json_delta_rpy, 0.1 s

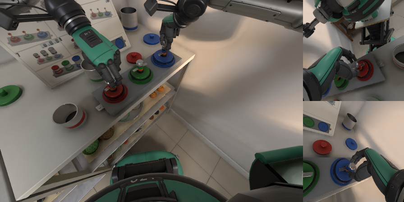R 588 -138 94, 8 0 -100, 100 5 8, 32, tips 14 23 124, 24 70 126, 6 70 125, -10 41 60, -22 40 55. L 419 84 93, -5 -4 -100, 72 69 -7, 32, tips 15 -23 125, 24 -71 126, 6 -70 126, -10 -40 60, -21 -39 54. Base. Camera 183 -12 350, 48 -10 -87, -14 -99 4

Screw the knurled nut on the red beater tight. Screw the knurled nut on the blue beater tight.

{"right": {"position": {"x": 0.5, "y": 0.2, "z": -0.3}, "rotation": {"roll": 0.0, "pitch": 0.1, "yaw": 10.1}, "grip": 0.34, "little": {"little_x": 0.6, "little_y": -0.7, "little_z": 1.5}}, "left": {"position": {"x": 0.1, "y": 0.4, "z": 0.0}, "rotation": {"roll": -0.1, "pitch": -0.2, "yaw": 9.5}, "grip": 0.33}}
